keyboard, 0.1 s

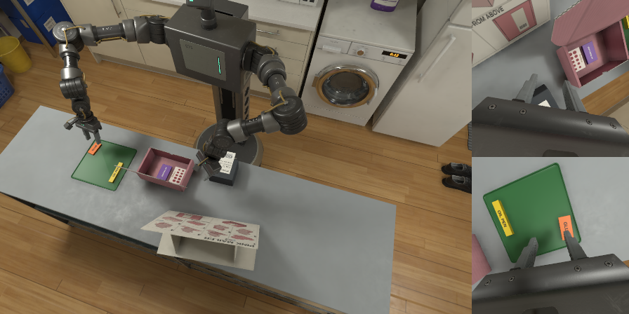R -716 1146 721, -12 95 -28, -91 0 41, 52. L -169 1097 515, -39 92 -9, -54 -15 82, 50. Base. Camera 1261, -2 88 47, 100 2 0

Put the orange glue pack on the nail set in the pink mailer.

R> a11 f8 w4 x2
